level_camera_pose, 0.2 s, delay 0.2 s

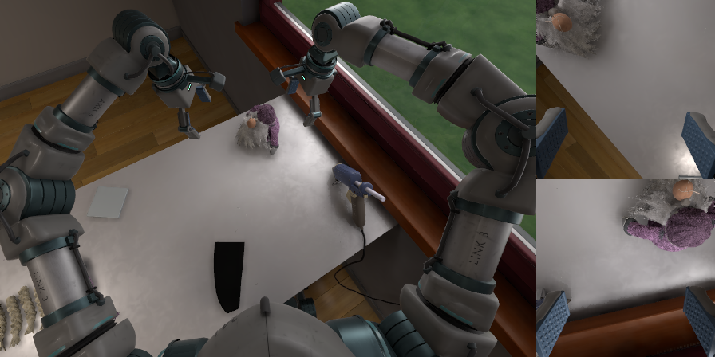R 81 483 434, -19 98 3, -37 -10 92, 96. L -164 463 383, 19 98 7, -16 10 -98, 96. Base. Camera 707, 0 90 43, 100 0 0
R520621359481598503463490592096 L459616346519598507484510402096 B500500500

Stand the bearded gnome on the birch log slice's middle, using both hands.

R519623373452587508478479595096 L473622365550584520501522402096
